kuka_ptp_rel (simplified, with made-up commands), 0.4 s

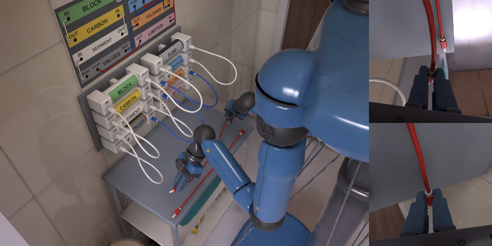R joints -6 -15 112 -22 -67 87, 458 -249 811, 52 -28 -80, 84 29 45, 13. L joints -21 -9 116 -34 -106 78, 393 222 856, 17 51 -84, -93 38 4, 13. Torso joints 683. Base. Camera -63 728 1831, 45 -56 -70, -81 -59 -5

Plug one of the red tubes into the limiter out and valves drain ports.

R: PTP_REL {A1 11.46, A2 -0.93, A3 -5.20, A4 30.88, A5 24.57, A6 -32.21}
R: GRIP(0.0)
L: PTP_REL {A1 -3.77, A2 -1.26, A3 8.17, A4 -0.96, A5 -1.22, A6 -15.88}
L: GRIP(0.0)
